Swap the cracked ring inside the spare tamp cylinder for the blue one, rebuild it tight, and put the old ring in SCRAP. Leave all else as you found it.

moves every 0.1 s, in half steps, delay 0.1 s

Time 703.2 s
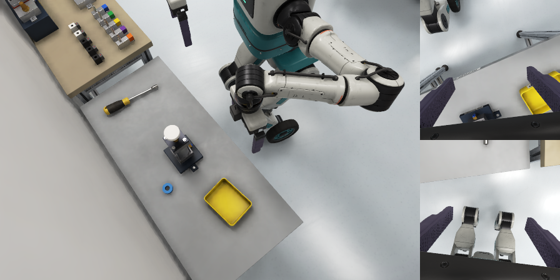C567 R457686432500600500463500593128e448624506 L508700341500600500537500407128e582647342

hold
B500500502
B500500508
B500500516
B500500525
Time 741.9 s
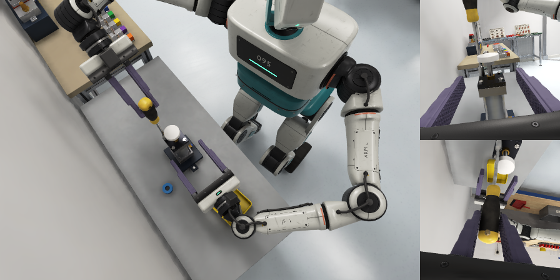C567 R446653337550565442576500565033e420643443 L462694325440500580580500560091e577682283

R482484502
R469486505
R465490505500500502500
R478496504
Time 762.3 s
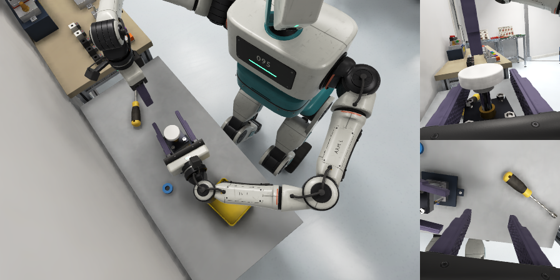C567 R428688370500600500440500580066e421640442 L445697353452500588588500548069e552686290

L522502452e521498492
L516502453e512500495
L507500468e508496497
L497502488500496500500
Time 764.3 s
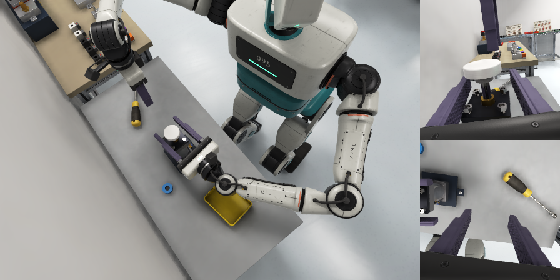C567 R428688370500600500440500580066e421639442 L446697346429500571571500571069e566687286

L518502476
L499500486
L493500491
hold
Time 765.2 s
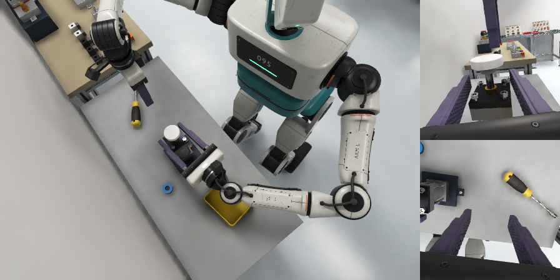C567 R429688370500600500440500580066e421639442 L448697343433500574574500567070e566687285

L497528510500514500500
L499534506502508500500
L500530502
L498518500
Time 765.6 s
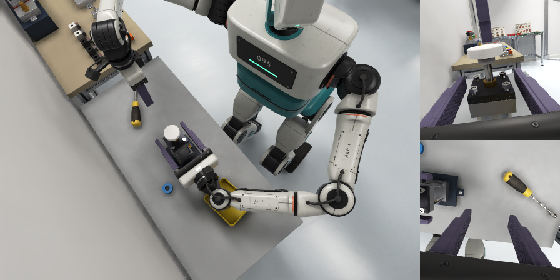C567 R429688370500600500440500580066e421639442 L447703344440499580580500560085e562690288

hold
hold
L500498500498500500466
hold
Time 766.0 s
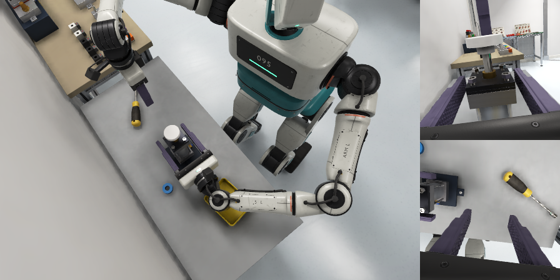C567 R429688370500600500440500580066e421639442 L447705344440499580580500560085e561691288

hold
hold
hold
hold
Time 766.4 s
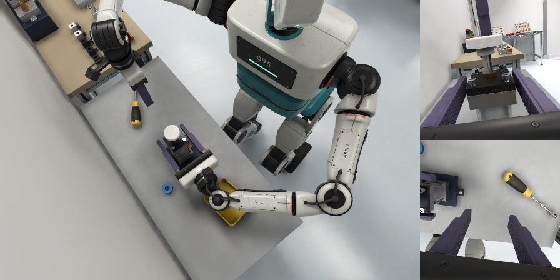C567 R429688370500600500440500580066e421639442 L447704345441500580580500559060e562690288

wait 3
L498496498
L498492498
L498488498
L498486498
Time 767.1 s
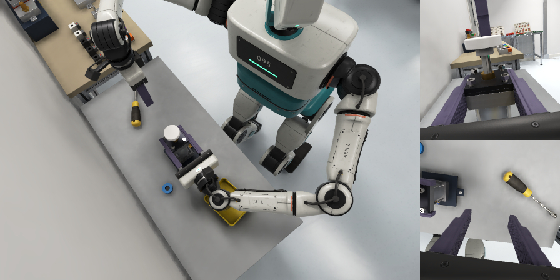C567 R429688370500600500440500580066e421639442 L447704345440500580580500560060e562690288

L498488498
hold
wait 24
L498500498
L498504498
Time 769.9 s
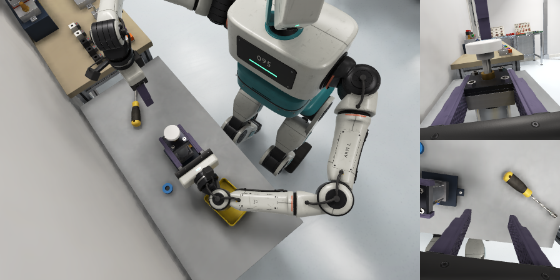C567 R429688370500600500440500580066e421639442 L447703345440500580580500560060e562690287

L498508498
L498506498
L498502498
hold
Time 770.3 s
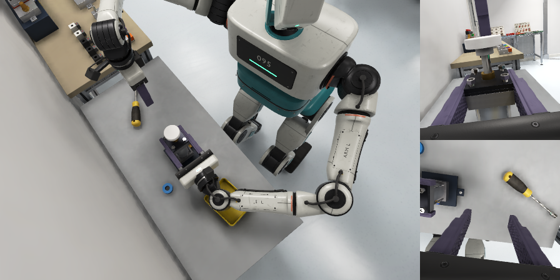C567 R429688370500600500440500580066e421639442 L447704345440500580580500560060e562691288

hold
L498500498502500500518
hold
hold
hold
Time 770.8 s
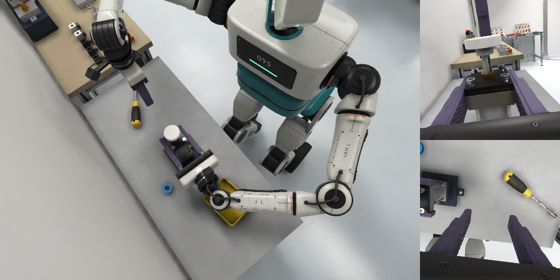C567 R429688370500600500440500580066e421639442 L447704345440499580580500560062e562691288

L500502500500500500500
hold
L502492500
L502476498
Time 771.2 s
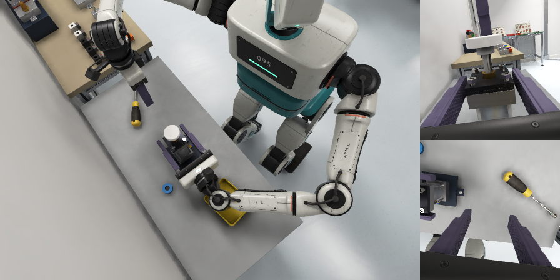C567 R429688370500600500440500580066e421639442 L447704344440499580580500560078e562691288

L503466494500498500497e509474491
L505468492500492500500
L505478490500486500500
L503490488500480500500
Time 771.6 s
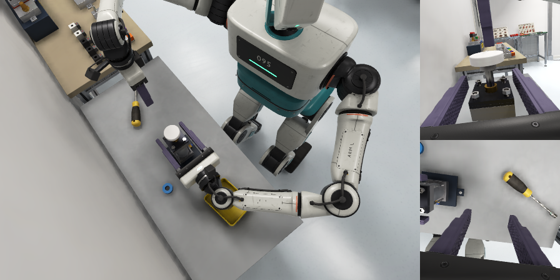C567 R429688370500600500440500580066e421640442 L448698343437500577577500563078e564687286

L503498490500482500491
hold
hold
hold
